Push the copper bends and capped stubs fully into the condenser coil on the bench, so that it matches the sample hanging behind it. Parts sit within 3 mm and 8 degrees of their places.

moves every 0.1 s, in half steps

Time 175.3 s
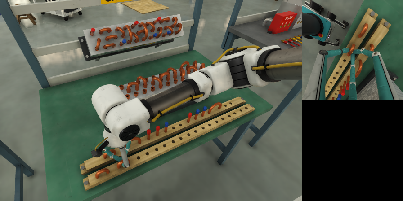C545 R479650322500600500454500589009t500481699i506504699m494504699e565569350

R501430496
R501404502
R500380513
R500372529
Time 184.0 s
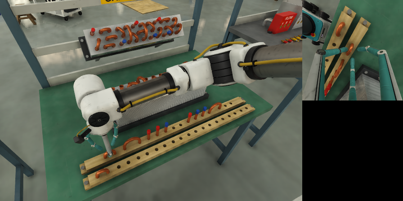C545 R463651333500600500454500589037t500475699i522512700m478513699e553566348

Ri496497500m504498500
Rt500505500i496497500m504498500
Rt500505500i496497500m504498500
Rt500505500i496498500m504498500
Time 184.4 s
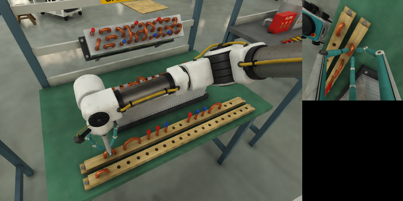C545 R463651333500600500454500589025t500481699i516509699m483510699e553566348

Rt500501500i496498500m504498500
Rt500499500i496498500m504498500
Ri496498500m504498500
Ri496498500m504498500
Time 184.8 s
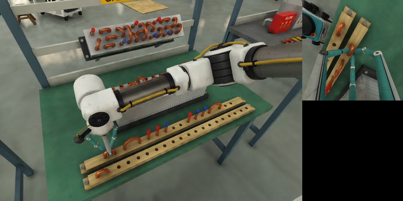C545 R463651333500600500454500589017t500481700i511506699m488507699e553566348

Ri496498500m504497500
Ri496498500m504497500
Ri496497500m504497500
Ri496497500m504498500
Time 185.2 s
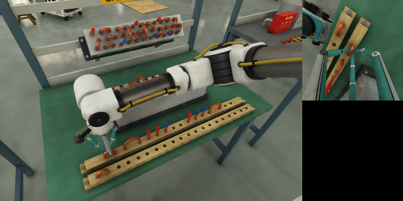C545 R463651333500600500454500589011t500481700i507504700m493504700e553566348

Ri499499500m504497500
Rt500503499i498498499m502499499
R501500496t500504499
R503500491
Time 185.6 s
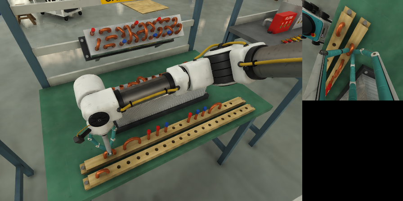C545 R463651333500600500454500589009t500481700i506503700m494504700e553566348

R506496486t500503499m501498499
R507486488
R504470493
R501442496
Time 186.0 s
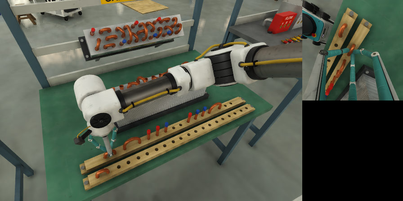C545 R464650331500600500454500589009t500481699i505504700m494504699e554566348

R499414498e501464525
R500388500e499450532
R500370506
R501360516
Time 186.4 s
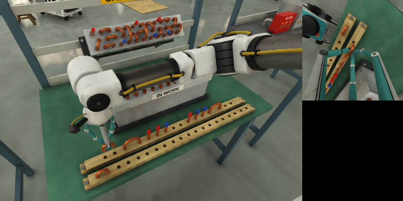C545 R464634332499600500454499589009t500481699i505504700m494504699e554559353

R502360529
R505364544
R509370558
R513384578e517430535
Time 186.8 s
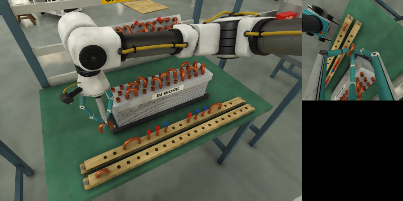C545 R465612338499600500454500589009t500481699i505504700m494504699e554549358

R516400595
R522430615
R525454626
R530476635
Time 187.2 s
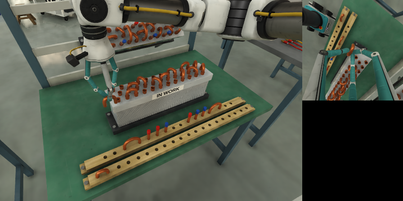C545 R468599356500600500454500589009t500481699i505504700m494504699e559540363

R530488637
R531494639
R530498635
R526516615
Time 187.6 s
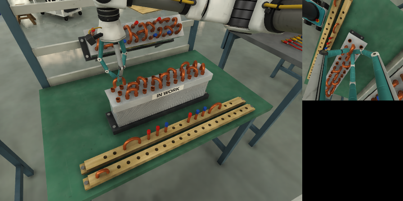C545 R473597379500600499454501589009t500481699i505504700m494504699e563536365

R520536588
R512546553
R506542525e501510498
R502528506
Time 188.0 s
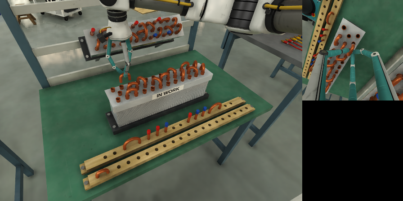C545 R476604391500600499454501589009t500481699i505504700m494504699e564537365

R499514498
hold
hold
hold
hold
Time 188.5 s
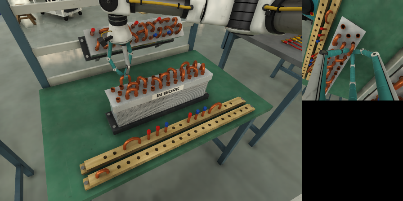C545 R476606391500600500454500589009t500481699i505504700m494504699e564537365

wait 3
R499502496
R498506494
R498510494
R498512494
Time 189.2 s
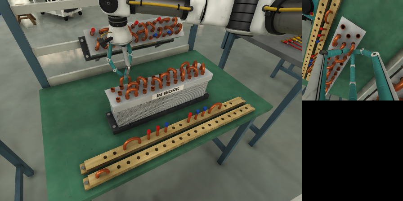C545 R476607391500600500454500589009t500481699i505504700m494504699e564538365

R499512496
R499512496
R499512496
R499512496
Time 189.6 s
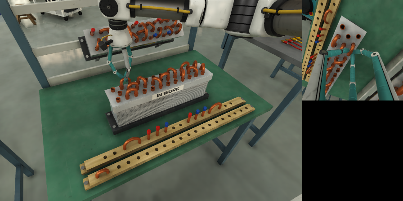C545 R476609391500600500454500589009t500481699i505504700m494504699e564539365

R499510498
R499508498
hold
hold
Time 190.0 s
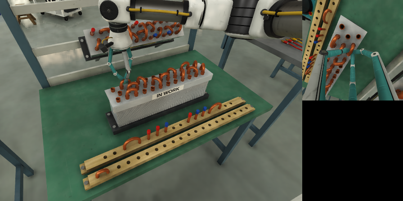C545 R476611391500600500454500589009t500481699i505504700m494504699e564540364

hold
Rt500501500i499499500m501499500
Rt500499500i500499500m501500500
Ri501500500m499500500
Rt500498500i502501500m498501500
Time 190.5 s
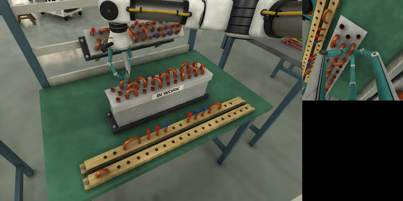C545 R476611391500600500454500589010t500480699i506504700m494504700e564540364

Rt500498500i503501500m497501500
Rt500497500i503502500m497502500
Rt500497500i507504500m492504500
Rt500499500i509505500m492504500
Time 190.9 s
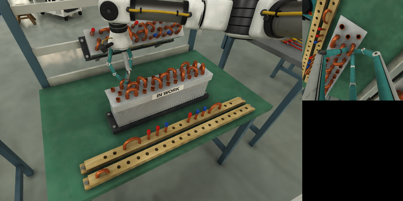C545 R476611391500600500454500589019t500477699i510506700m489506700e564540364

Rt500501500
Rt500503500
R499490496t500504500
R499476496
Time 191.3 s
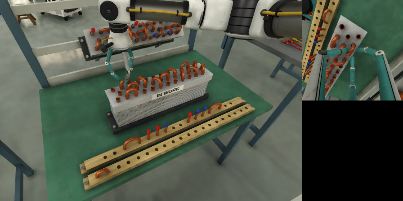C545 R476611391500600500454500589027t500479699i517510700m483509700e564540364

R494462481t500495500i505503500m494503500
R486454452
R477460417m496503500
R468474386
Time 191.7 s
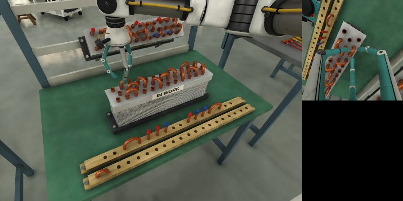C545 R474605385500600500454500589038t500475699i522513700m478512700e564538365

R462488367e479512492
R460498360
R462502359
R462508357
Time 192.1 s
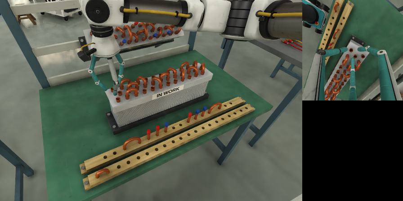C545 R468604363500600501454499589038t500474699i522513700m478513700e559541363

R465520360
R469536361
R475554368
R481568374e469548467
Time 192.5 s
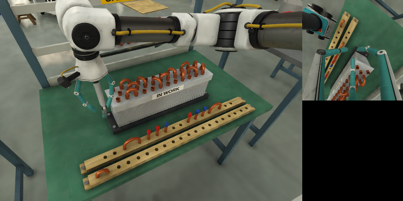C545 R463609341500600500454500589038t500474699i522513700m478513700e552547358

R485580381
R487588385
R490594397
R490600411
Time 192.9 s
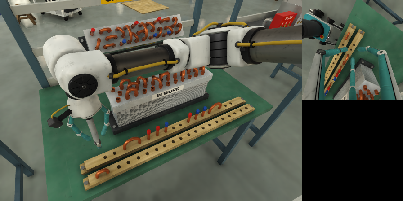C545 R461623322500600500454500589038t500474699i522513700m478513700e547556352

R495606435
R497610461e499548467
R499598482e505538475
R500574494e506526484
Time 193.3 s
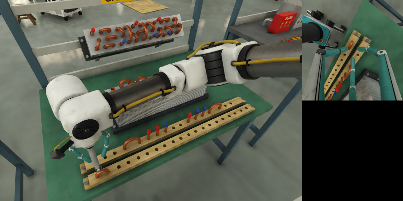C545 R460641314500600500454500589038t500474699i522513700m478513700e546565345

R499548496
R499524498
R499510498
R499502498
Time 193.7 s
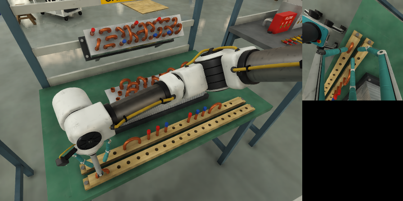C545 R460647314500600500454500589038t500474699i522513700m478513700e546567344

hold
hold
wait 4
R499508498
R499516498
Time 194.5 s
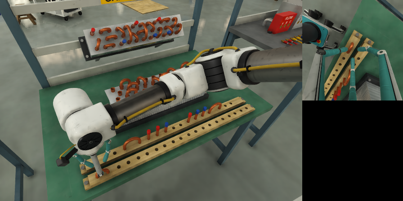C545 R460647314500600500454500589038t500474699i522513700m478513700e546567344

R499522496
R499520498
R499514498
R499510498
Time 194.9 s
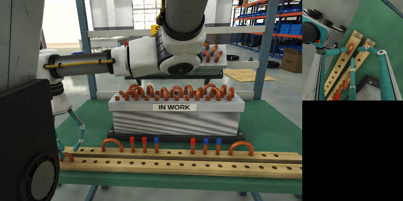C521 R428594384500600500508500600038t500474699i522513700m478513700e516511362

hold
hold
hold
Rt500503500i497498500m503498500
Rt500505500i495497500m505497500
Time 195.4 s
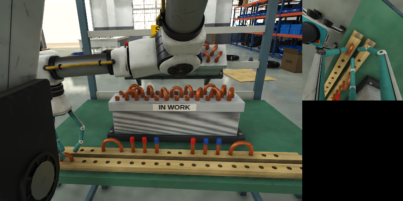C521 R427594384500600500508500600037t500475699i521513700m479513700e516511362

Rt500505500i495497500
Rt500505500i495497500m505497500
Rt500505500i495497500m505497500
Rt500505500i495497500m505497500
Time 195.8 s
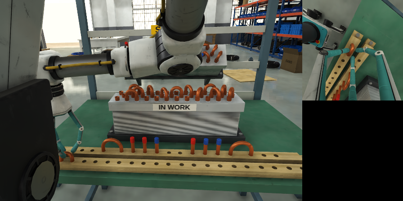C521 R427594384500600500508500600024t500481699i516509700m484509700e516511362

Rt500501500i495497500m505497500
R498498499t500499500i495497500m505497500
Ri495497500m505497500
Ri495497500m505497500
